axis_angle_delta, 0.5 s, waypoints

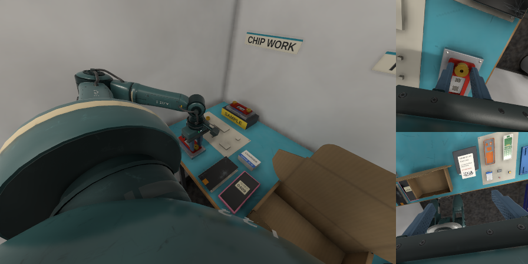R 372 -256 406, 0 0 -100, 0 -100 0, 110. L 311 376 47, -2 0 -100, -100 -5 2, 33. Base. Head 52 44. Camera 80 65 502, 45 57 -69, 79 -62 0

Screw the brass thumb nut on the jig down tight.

right position: 0.0 0.0 0.0
left position: 0.0 0.0 0.0; rotation: 0.02 0.00 1.00 26.8; gripper: 2.0
base: 0.0 0.0 0.0
head: -0.1 0.0
